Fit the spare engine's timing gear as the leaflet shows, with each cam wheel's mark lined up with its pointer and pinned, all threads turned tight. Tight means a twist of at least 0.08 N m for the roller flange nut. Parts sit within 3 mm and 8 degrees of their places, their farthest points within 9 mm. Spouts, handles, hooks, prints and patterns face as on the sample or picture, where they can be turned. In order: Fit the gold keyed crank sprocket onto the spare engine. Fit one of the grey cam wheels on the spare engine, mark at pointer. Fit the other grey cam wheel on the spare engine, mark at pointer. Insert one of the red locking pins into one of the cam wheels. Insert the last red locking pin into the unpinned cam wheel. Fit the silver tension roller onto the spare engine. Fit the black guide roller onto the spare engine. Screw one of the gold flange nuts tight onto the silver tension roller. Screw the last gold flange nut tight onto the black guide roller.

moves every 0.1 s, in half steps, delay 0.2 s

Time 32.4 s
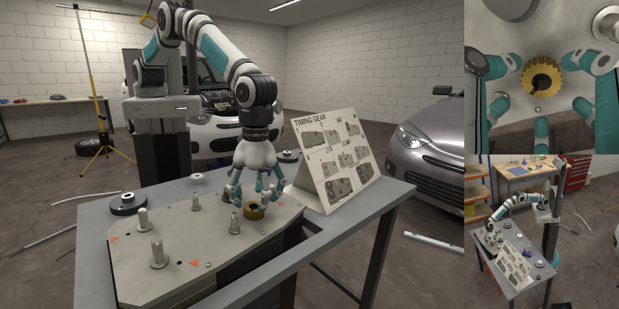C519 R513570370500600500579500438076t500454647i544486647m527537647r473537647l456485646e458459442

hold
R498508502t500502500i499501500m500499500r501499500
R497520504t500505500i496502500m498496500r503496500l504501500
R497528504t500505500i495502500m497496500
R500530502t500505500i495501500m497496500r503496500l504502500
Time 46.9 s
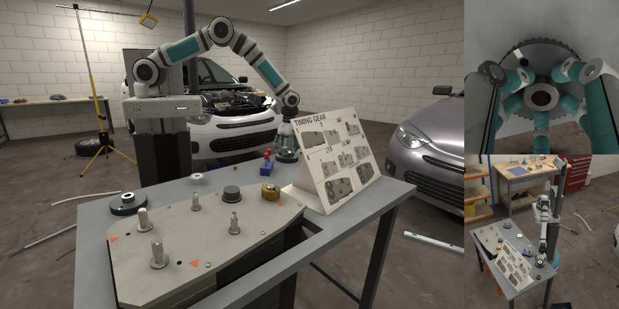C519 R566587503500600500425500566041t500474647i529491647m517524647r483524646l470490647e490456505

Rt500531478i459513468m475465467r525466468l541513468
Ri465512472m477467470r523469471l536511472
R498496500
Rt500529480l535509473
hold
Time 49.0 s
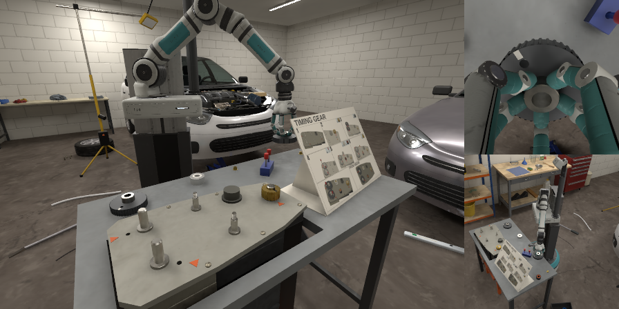C519 R556559492509600497435508576030t500477645i522493644m513520644r486519644l478493644e472431501

R420492406497532481500
R419492408497532483500
R419492408499530486500
R419492408500530488500m479466470r522469471
R420494406501532492500
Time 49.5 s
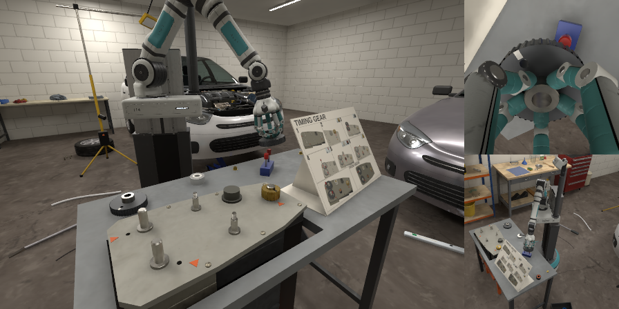C519 R538556469523597491460518590030t500477645i522493644m513520644r486519644l478493644e458421494

R422494406501532496500
R422494406500532498500
R421492408500532500500
R421492408500532500500
R419492408500532500500
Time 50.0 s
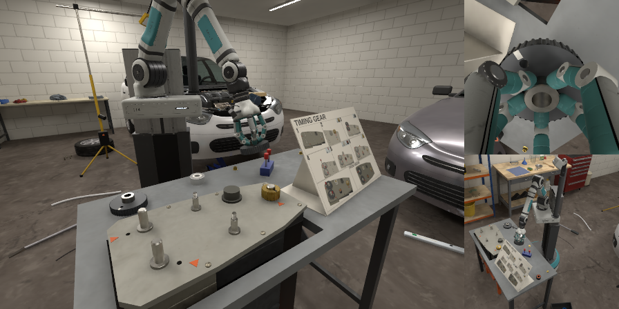C519 R517556443526596485489518598030t500477645i522493644m513519644r486519644l478493644e447416486

R422492406500532500500
R422492406500532500500
R422492406500532500500
R422492406500532500500
R422492406504532501500
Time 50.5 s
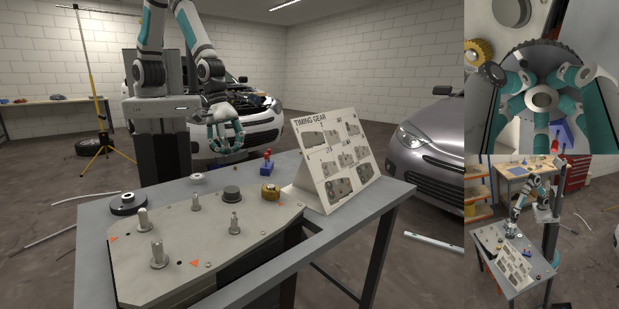C519 R495555417521596479518517597030t500477645i522493644m513519644r486519644l478493644e439415478

R422492404506532501500
R422492404510532502500
R422492406511532504500m480466470l536507473
R422492404513532504500
R422492404517532507500
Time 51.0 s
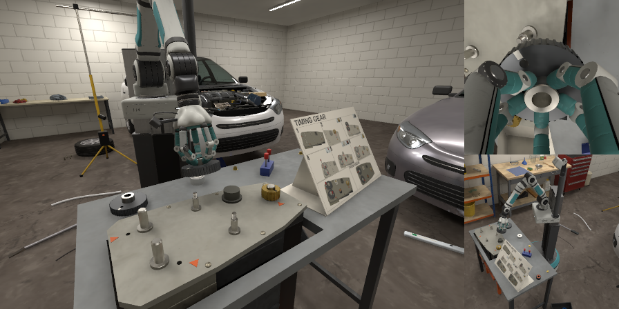C519 R474554391514597481546511588030t500477645i522493644m513519644r486519644l478493644e433418467

R422492404519532508500
R424492407519532509500
R430500416517528509500
R444508431513524508500
R465518459507514505500
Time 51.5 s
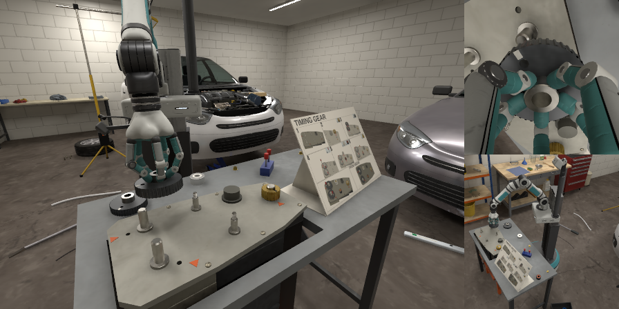C519 R453553366503600495570501572030t500477645i522493644m514519644r486518644l478493644e428429450

R484522485502506502500
R496512499
R499500504
hold
hold
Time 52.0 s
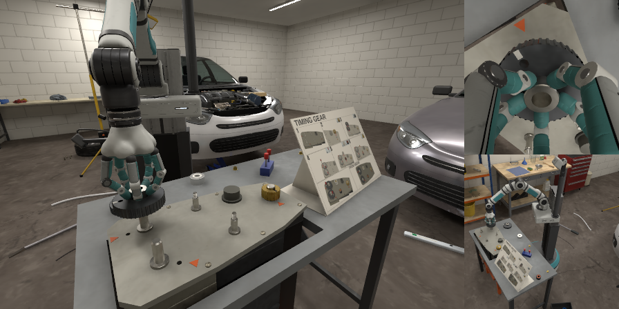C519 R447558358500600500576500565030t500477645i522493644m514519644r486518644l478493644e426438440

hold
hold
R500496502
Ri466513474m478467470
R497496504
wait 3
R498504500
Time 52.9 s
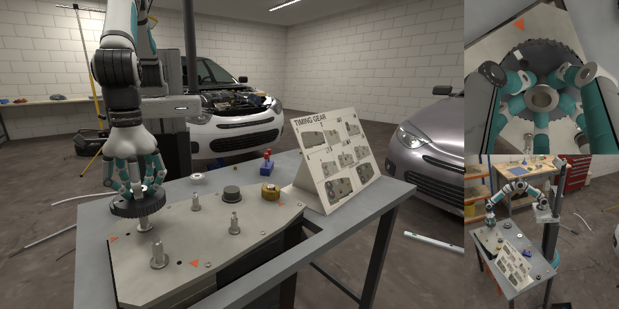C519 R447559358500600500576500565030t500477645i522493644m514519644r486518644l478493644e426438440

R498514500
R498518500
R498516502
R498522502
R498528502
R498536502
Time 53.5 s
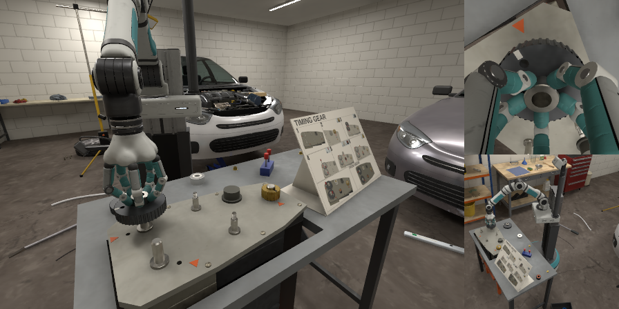C519 R447564358500600500576500565030t500477645i522493644m514519644r486518644l478493644e427441438

R498536502500500500500
R498528502
R498516502
R498504502
hold
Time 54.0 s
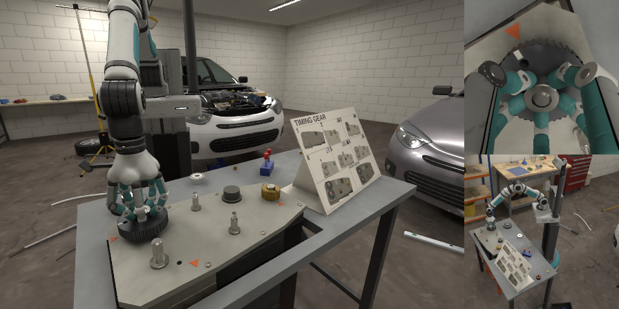C519 R447573358500600500576500565030t500477645i522493644m514519644r486518644l478493644e428446435

hold
R498500502t500516491i481507489m488481487r513482488l520504489
Rt500499500i499500500m500499500r500499500l501500500
R498498502i501500500m500500501r499500500l499500500
Rm500501500
R498500502t500500499m500500499r500500499
Ri500500499m500500499l500500499
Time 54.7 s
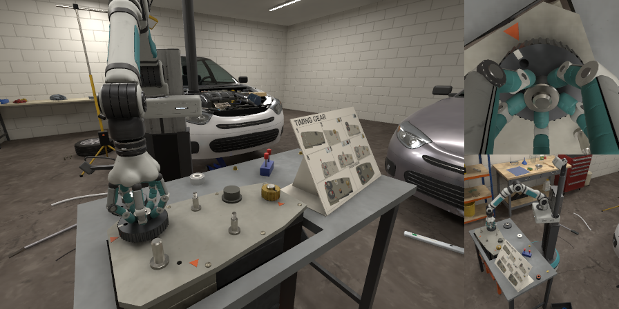C519 R447573358500600500576500565035t500475645i524492644m515521645r485520645l476493644e428446435

Rt500495500i504499500m503503500r498503500l496498500
Rt500490500i510497501m506507500r494508501l491496501
Rt500490501i511497502m506508501r493510502l489496502
Rt500494501i507498502m504505501r496506502l494498502
hold
Ri500500501
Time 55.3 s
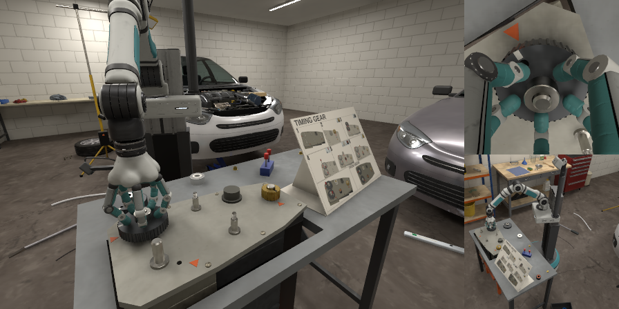C519 R447574358500600500576500565053t500465645i533489645m520528645r480528645l467489645e428446435

Rm500500501r500501501
Rl499500501
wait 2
R498488502r499502501
R497474504500502500500
R494452509500508500500r500501500
R486440520500518500500t500499501i501499500m501501500r500500499l499500500
R467462547500544500500
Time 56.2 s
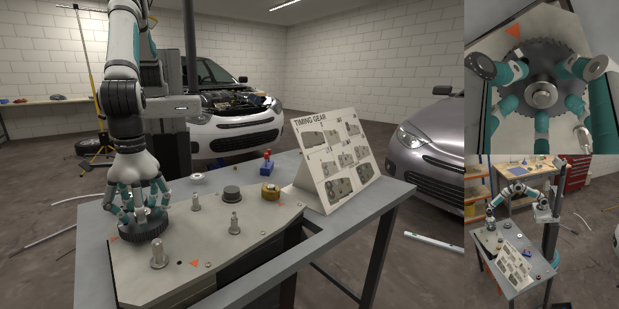C519 R447570358500600500577500564056t500464646i534489647m521529647r479530647l466489647e427442437

R449496570500572500500t500499500
R438518584500588500500i501500500m500501500
R437522590500592500500
R436522592500594500500
R437522590500594500500
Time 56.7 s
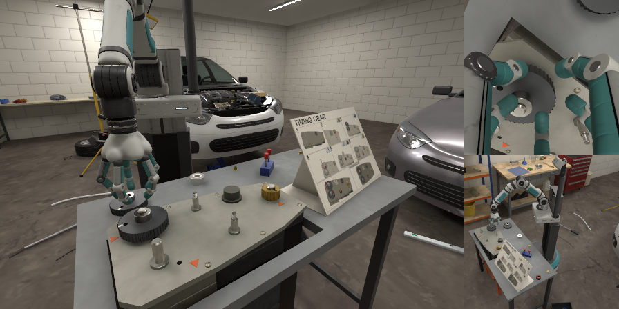C519 R436566374500600500599500512057t500463646i535488647m522530647r479530646l465489647e421430446

R437522588500590500500
R442524583500584500500
R453528567502568500500
R467530549502550500500
R481530527500528500500
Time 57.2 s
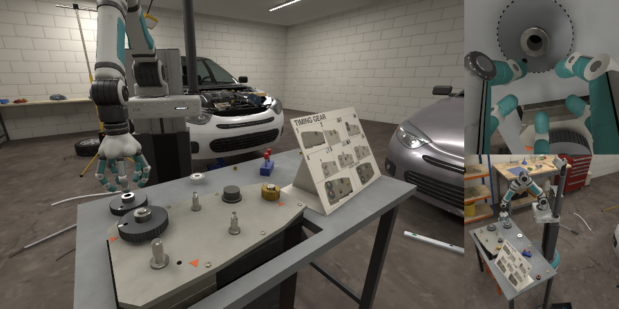C519 R420573398500600499576500435058t500463646i535489647m522530647r479530646l465489647e414424452

R492526513500512500500
R497514506
R498504502
hold
hold
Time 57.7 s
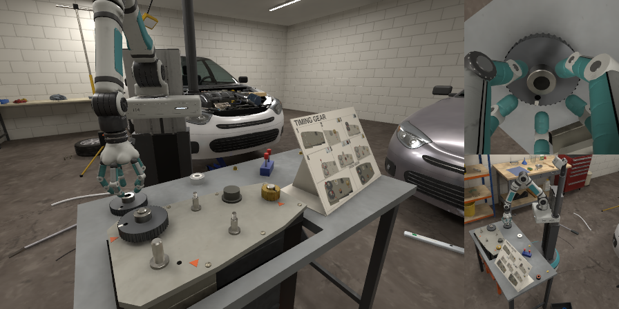C519 R416579403500600500562500422058t500463646i535489647m522530647r479530646l465489647e413426449

R500506500t500501501i498501500m499498500r500499501l503501500
R500516500t500504501i495502500m497495500r502496501l505501500
R498526502t500505500r503496500
R498530502t500505498i494502498m496495498r504495498l506502498
R498526502t500511496i485505494m491488494r509488494l515505494
R500518502t500501500i499500500m499500500r500499500l501500500
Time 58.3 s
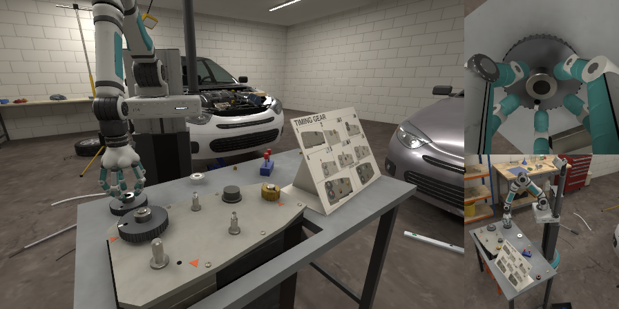C519 R416583402500600500563500422051t500466647i532490647m520527647r480527647l469490647e413429447

Ri503499502m502503502r498502502l497499502
Ri507498503r496506503l493498503
Ri504499501r498503501l496499501
Rt500503500i497501500m498497500r502498500l503501500
Rt500505500i495501500m497496500r503496500l505502500
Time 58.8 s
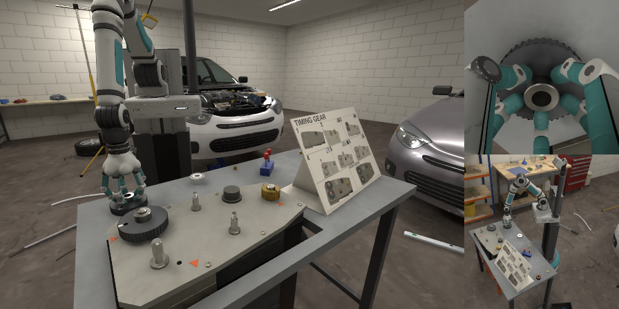C519 R417587402500600500563500422046t500469646i530491647m518525647r482525647l471491647e414431444

Rm497495500
Rt500504500i495501500m497496500r503496500l505502500
Rt500504500i495502500m497495500r503496500l506502500
Rt500499500i495502500m497495500r503496500l506502500
R498500502t500501500i498501499m498498499r501498499l503501499
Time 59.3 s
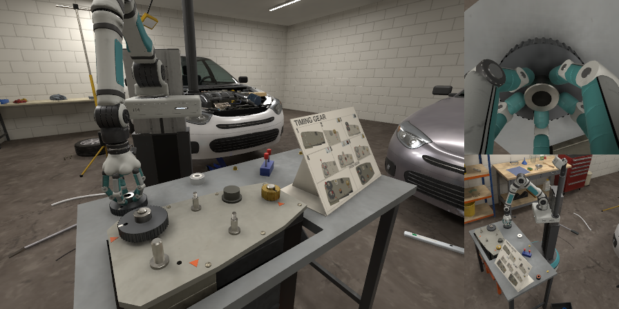C519 R416587402500600500563500422036t500474647i525492647m515521647r484521647l476492647e414431444

Rt500514493i482506490m488484489r511485490l519506489
Rt500526485i466511476m479471475r521472476l534511475
Rt500532478i458514464m473464463r526465464l543514462
Ri459513465r525466466l542513464
hold
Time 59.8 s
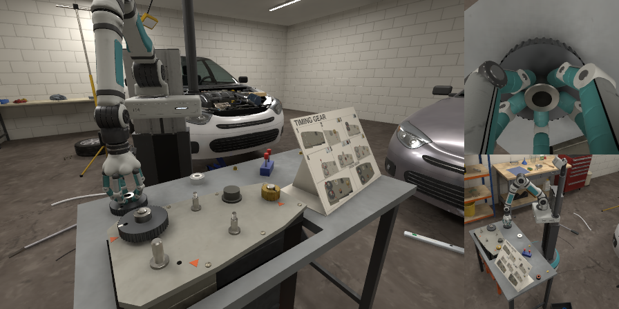C519 R416587402500600500563500422030t500477646i522493646m514519646r486518646l479493646e414432444

Rm474465465r526467467l540514465
hold
hold
R500482500
R500464498498498500500
R508440489494492499500
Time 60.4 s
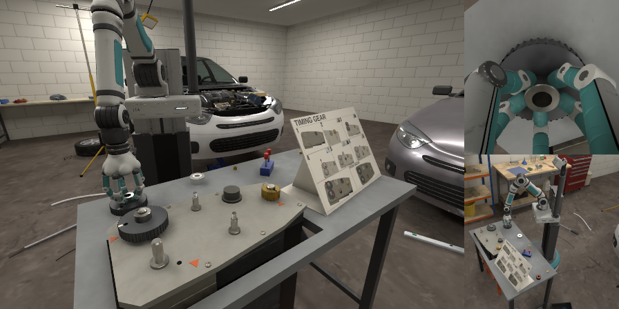C519 R416587402500600500563500422030t500477645i522494646m514519646r486518645l479493646e413431444

R516422477488482498500
R534424449476464500500
R550440428467448502500
R560452415467440504500i459511466r527468467
R564456408470436507500
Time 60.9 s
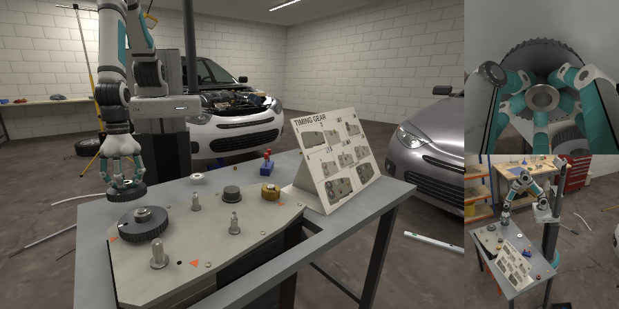C519 R422571394502599487577490437030t500477645i522494646m514519646r486518645l479493646e414423454

R564460406478436510500
R564460406485438514500
R562458406487438516500
R562458408491438517500
R562458406499438518500
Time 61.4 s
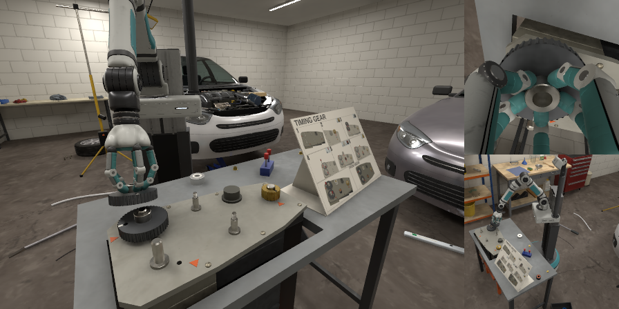C519 R442560365507595468600492499030t500477645i523494646m514519646r486518645l479493646e422425452

R562458408509440520500
R551466422515450517500
R537472440518462511500m474465464r527468467l539515466
R532474449521466510500
R529484452519470509500
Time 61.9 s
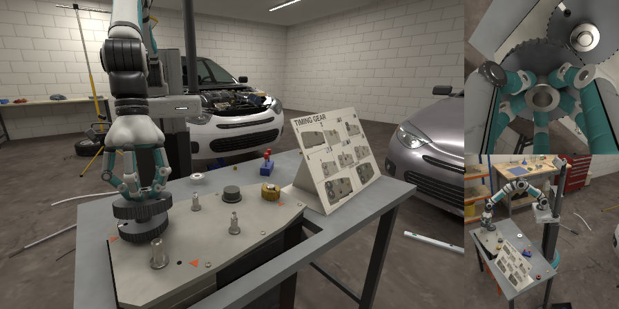C519 R457552343505598482588504547030t500477645i523494646m514519646r486518645l479493646e429439440

R526504460517474507500
R521520465515478505500
R516524470513482504500
R509524483506490503500
R503520496500496500500
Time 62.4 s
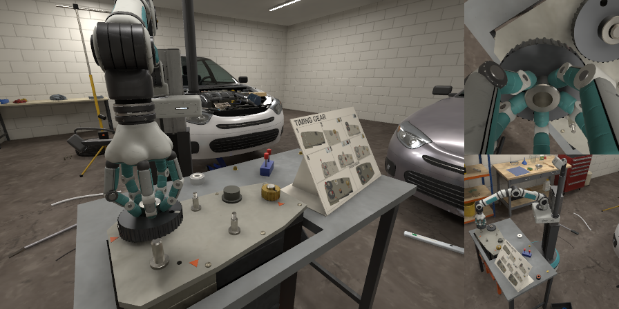C519 R463554334501600498575501566030t500477645i523493646m514519646r487518645l479494646e433458429

R498508502
hold
hold
hold
R498504502500500500500
R498514500502500500500
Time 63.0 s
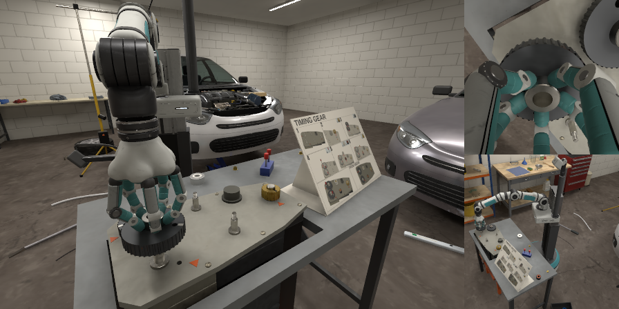C519 R464559332500600500573500568030t500477645i523493646m514519646r487518645l479494646e434467426

R498518500i458510465m473465464r528469467l539514466
R498516502
R497518504
R497528504
R498538502
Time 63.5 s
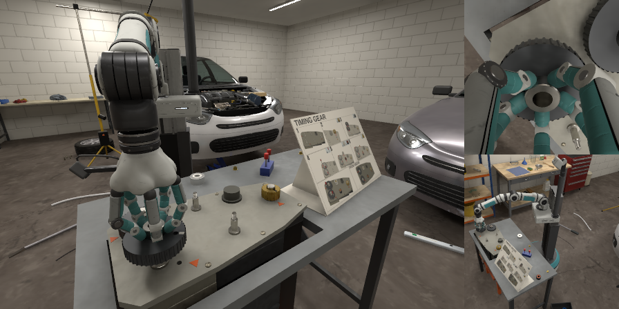C519 R464563332500600501573500568030t500477645i523493646m515519646r487519645l479494646e435471425

R498536502
R498528502i459512465m471467464r526468467l540512467
R498516502r525467467l540509467
R498506502i461517466m467470465r521464467l541504468
Rt500529481i462519466m466471465l542502468
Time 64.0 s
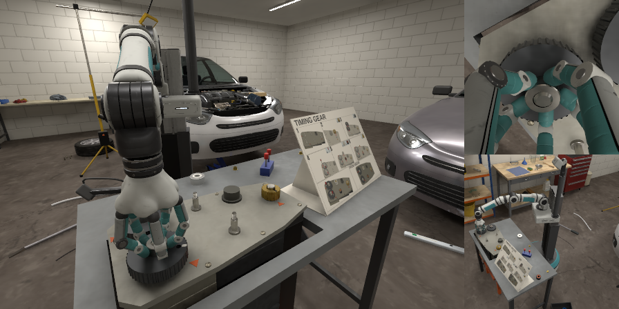C519 R464574332500600501573500568030t500478645i520489645m519516646r492522645l478499645e435478424

hold
Ri462519465m465471464r520464467l542502467
R500500502t500523486i468514476m473473473r517471477l533505477
Rt500508496i488506494m489491494r507489494l513501494
R498498502t500499500i500499500m501500500r501500500l500501500
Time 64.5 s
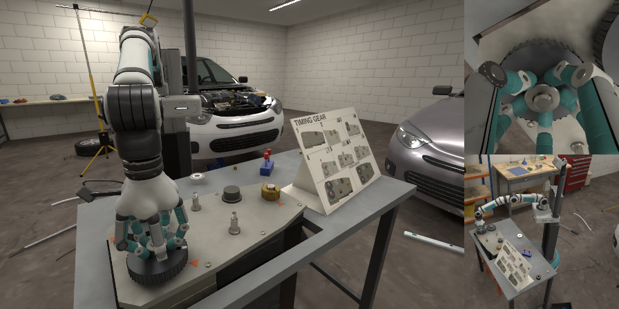C519 R464574332500600501573499568030t500477645i521490646m518516646r490521645l478497646e435478424

R498498502r500501500
Ri500500499m500500499l500500499
Rt500500499i500500499r500500499l500500499
Rt500498499i501500499m501502499r499502499l498499499
Rt500492500i507499500m503507500r494505500l492495500
Rt500489501i510500500m502510500r491506500l489492500
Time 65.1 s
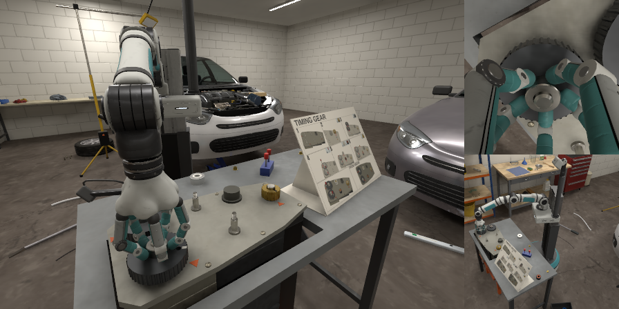C519 R464574332500600501573500568035t500475645i524488646m520518646r489523646l476497646e435478424

Rt500493502i508500501m502511501r492504501l492493501
Rt500498501i504501501m500508501r495501501l496496501
Rt500499500i500501500m498501500l500498500
Rt500504499i492503498m494493498r504493498l508502498
Rt500509497i486505495m490487495r508488495l514504495
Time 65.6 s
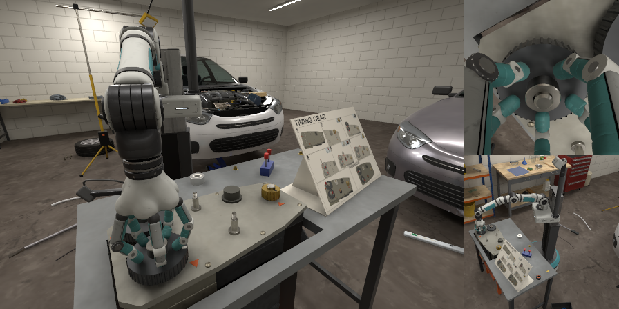C519 R464573332500600501573500568054t500466646i532489646m522529646r480528646l467490646e435478424

Rt500510496i486505494m490487494r509487494l514505494
R498494502t500497501i506499502m503504502r496505502l494498502
R498482502t500493503i510497503m506508503r494509504l490497504
R499466504i511497504m507509504r493510504l489496505
R505446517496504499500i505499502m503504502r497504502l495498502
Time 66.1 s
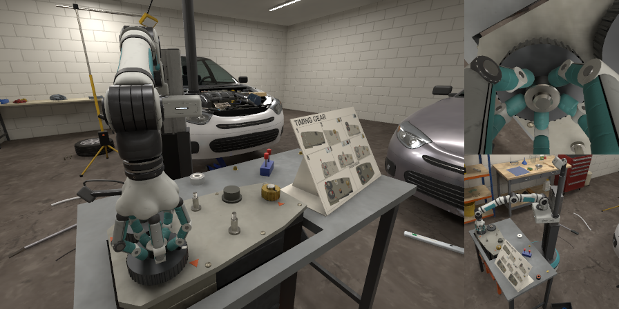C519 R464573332500600501573500568040t500471644i526491645m516523645r484522644l474492644e435478424

R513434531492508497500t500501500i499501500m499499500r501498500l501500500
R522450549489510494500t500504500i494502499m496495499r504495499l506502499
R527482562487512492500t500508497i487504495m492489495r508489495l513504495
R529496566486516489500t500501500i498500500m499498500r501499500l501501500
R533498575484518487500t500499500i499500500m500499500r500500501l500500501
